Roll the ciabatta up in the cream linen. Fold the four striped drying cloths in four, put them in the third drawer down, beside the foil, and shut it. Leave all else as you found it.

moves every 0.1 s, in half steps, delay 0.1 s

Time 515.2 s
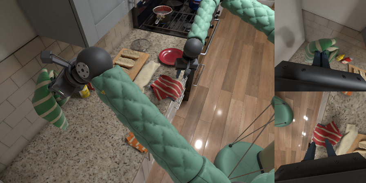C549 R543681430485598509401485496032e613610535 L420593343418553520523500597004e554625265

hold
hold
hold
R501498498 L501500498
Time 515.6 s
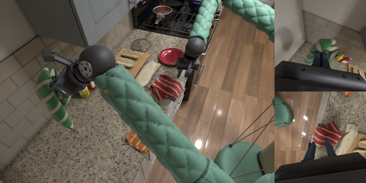C549 R544680430485598509401485496032e613610535 L420592343418553520523500597004e554625265

hold
hold
hold
hold
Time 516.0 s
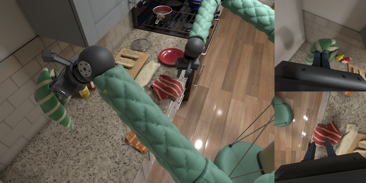C549 R544680430485598509401485496032e613610535 L421592343418553520523500597004e554625265

R501498498
hold
hold
L503496497
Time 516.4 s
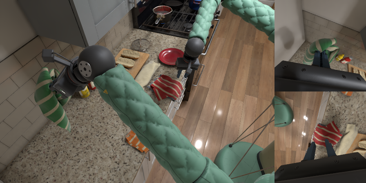C549 R544680430485598509401485496032e613610535 L421592343418553520523500597004e554625265

hold
hold
hold
hold
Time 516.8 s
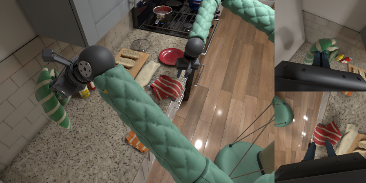C549 R544680430485598509401485496032e613610535 L421592343418553520523500597004e554625265

hold
hold
hold
hold
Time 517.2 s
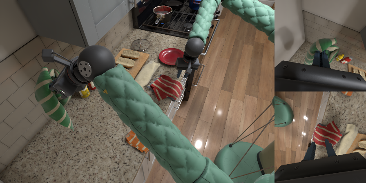C549 R544680430485598509401485496032e613610535 L421592343418553520523500597004e554625265

hold
hold
hold
hold
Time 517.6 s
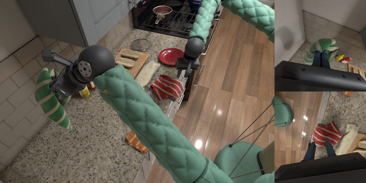C549 R544680430485598509401485496032e613610535 L421592343418553520523500597004e554625265

hold
hold
hold
hold
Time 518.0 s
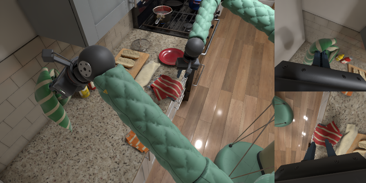C549 R544680430485598509401485496032e613610535 L421592343418553520523500597004e554625265

hold
hold
hold
hold
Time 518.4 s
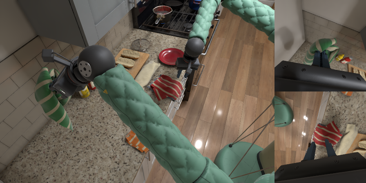C549 R544680430485598509401485496032e613610535 L421592343418553520523500597004e554625265

hold
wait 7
Re489502494 L503498497e495502515
R503498497e487498494 Le494500513
Re485494493 Le494498513
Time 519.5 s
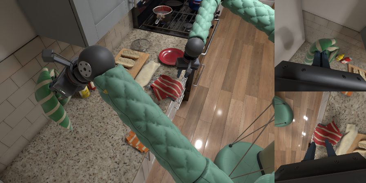C549 R544680430485598509401485496032e613609535 L421592343418553520523500597004e554625264

Re485492493 Le494496511
Re485490493 Le495494509
R503498499e485488493 L503498497e495492509
Re483486493 Le496490507
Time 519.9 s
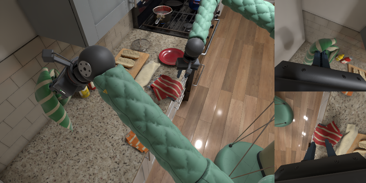C549 R544680430485598509401485496032e612606535 L421592343418553520523500597004e554622263

Re483484493 Le496490507
Re482482492 Le496488507
Re482482490 Le496488507
Re482482490 Le496486507
